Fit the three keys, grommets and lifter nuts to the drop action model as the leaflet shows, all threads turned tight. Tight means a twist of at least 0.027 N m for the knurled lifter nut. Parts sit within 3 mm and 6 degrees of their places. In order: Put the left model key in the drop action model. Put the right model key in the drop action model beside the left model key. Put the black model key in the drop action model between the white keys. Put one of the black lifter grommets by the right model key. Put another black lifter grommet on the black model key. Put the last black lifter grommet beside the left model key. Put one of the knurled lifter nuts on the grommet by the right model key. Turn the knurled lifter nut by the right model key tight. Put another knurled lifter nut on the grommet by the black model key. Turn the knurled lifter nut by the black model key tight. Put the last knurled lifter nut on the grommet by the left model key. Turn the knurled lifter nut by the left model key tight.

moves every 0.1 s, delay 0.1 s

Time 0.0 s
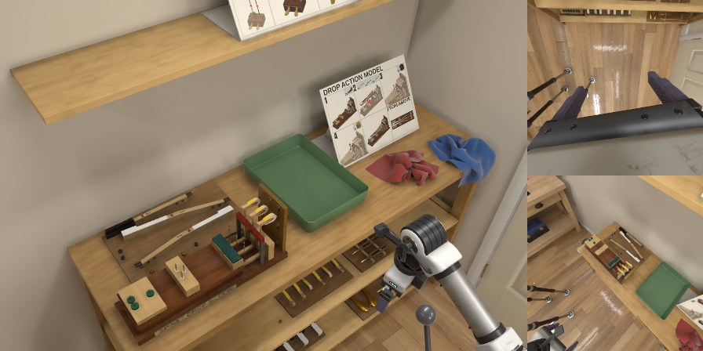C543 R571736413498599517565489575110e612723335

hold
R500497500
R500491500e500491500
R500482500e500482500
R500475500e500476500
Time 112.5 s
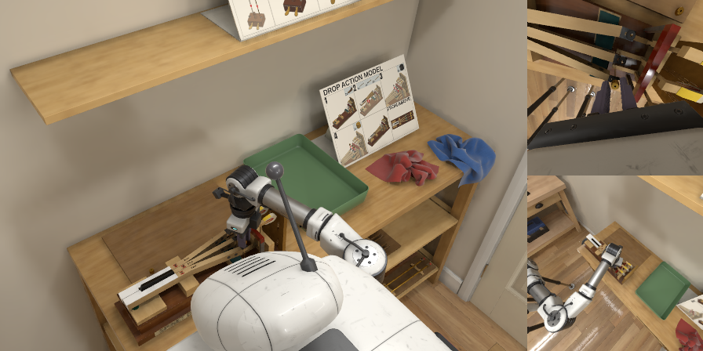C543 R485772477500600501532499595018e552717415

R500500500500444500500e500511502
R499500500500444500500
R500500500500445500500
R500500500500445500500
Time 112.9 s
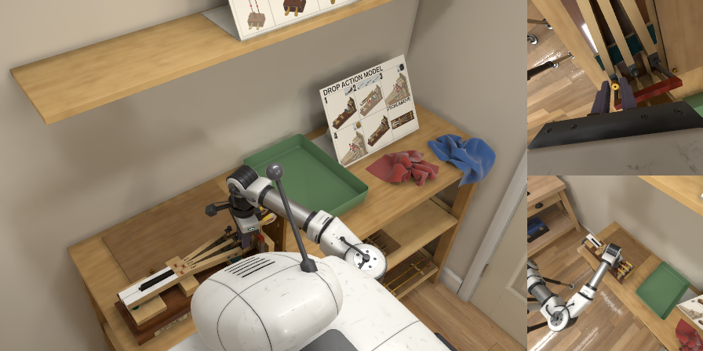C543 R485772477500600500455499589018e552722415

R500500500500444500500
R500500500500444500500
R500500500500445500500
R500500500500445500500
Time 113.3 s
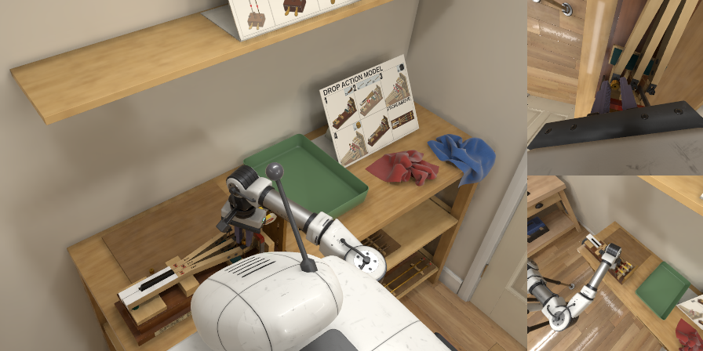C543 R485772477500600501405499530018e552724416

R500500500500445500500
R500500501500448500500
R500500501500466500500
R500500500
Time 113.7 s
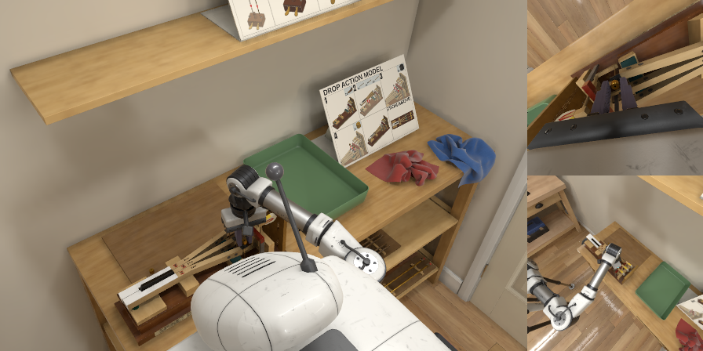C543 R485772477499600500409500458018e552726416

hold
hold
R500500500500501500490
R500500500500503500500
R500500500500507500500
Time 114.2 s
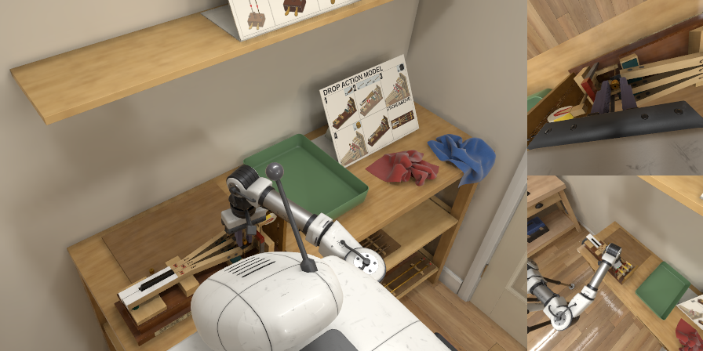C543 R485772477499600500411500454018e552726416

R500500500500513500500
R500500500500529500500
R500500500500545500500e500499500
R500500500500553500500
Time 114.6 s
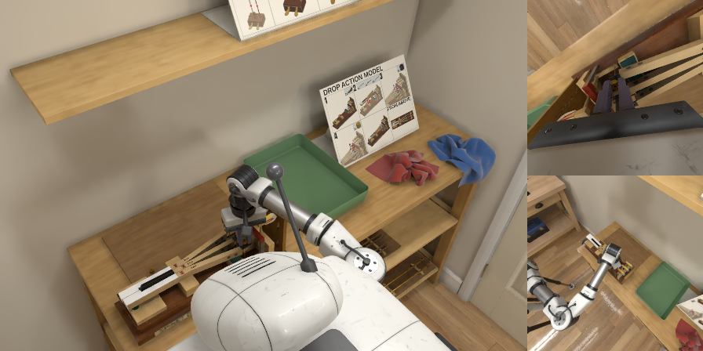C543 R485772477499600500406500467013e552725416

R500500500500555500496
R500500500500556500500
R500501500500556500500
R500501500500555500500
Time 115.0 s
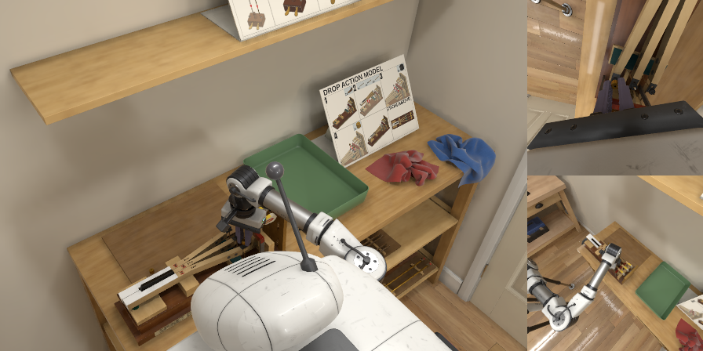C543 R485772477500600501413499549012e552724416

R500501500499555500500
R500501500499555500500
R500501500500556500500
R500501500500556500500
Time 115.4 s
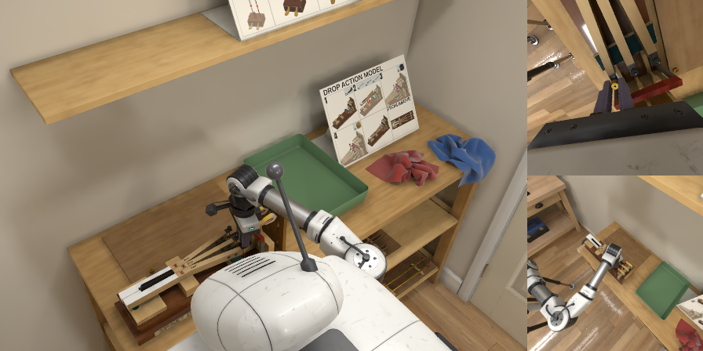C543 R485772477500600500474500596012e552721415

R500501500500556500500
R500501500500555499500
R500501500500555499500
R500501500500555500500
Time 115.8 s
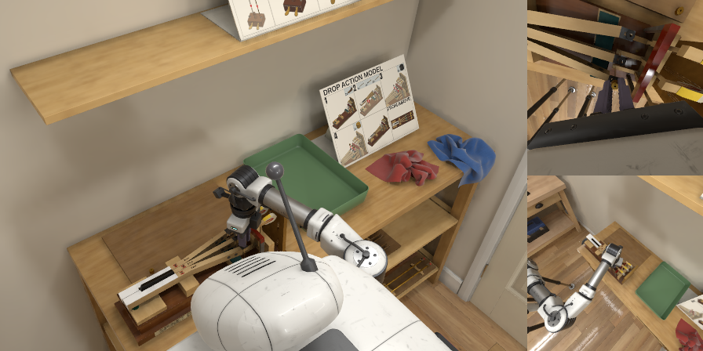C543 R485772477500600500550500586012e552717415

R500501500500556500500
R500501500500556500500
R500501500500555500500
R500501500500555500500
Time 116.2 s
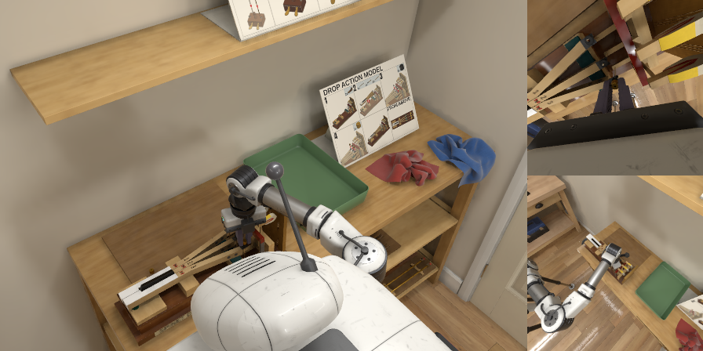C543 R485772477500600501597500525012e551713414

R500501500499555500500e498492499
R500501500499555500500
R500501500500556499500
R500501500500556499500
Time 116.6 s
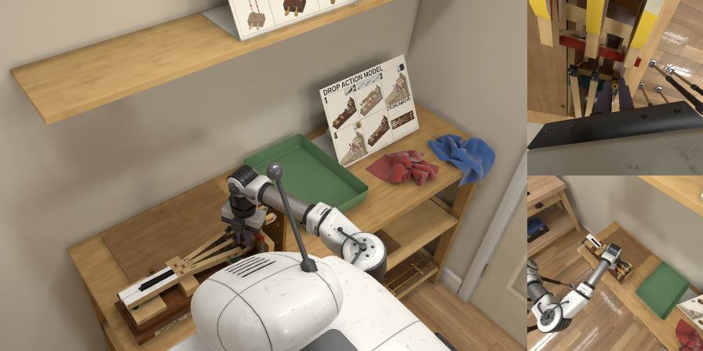C543 R485772477499600500591501458012e551710414

R500501500500555500500
R501501499499555500500
R501501499499556500500e496489499
R501501499499556499500
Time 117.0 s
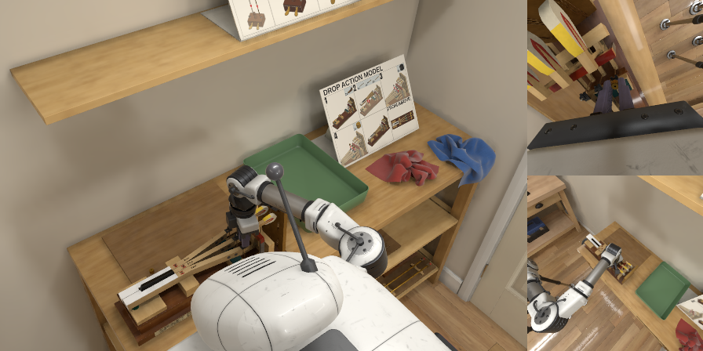C543 R485772477499600501524501403012e549704413

R501501499499552499500
R501501499499533499500
R501501499500513500500
hold
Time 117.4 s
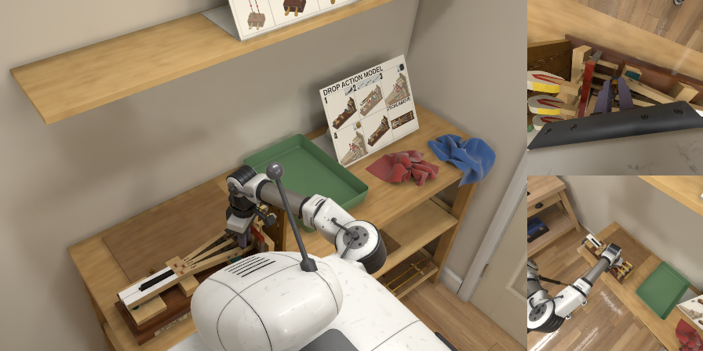C543 R485772477500600500458500409012e547699412

hold
R500500500500500500500
hold
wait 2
R500501499500498500515
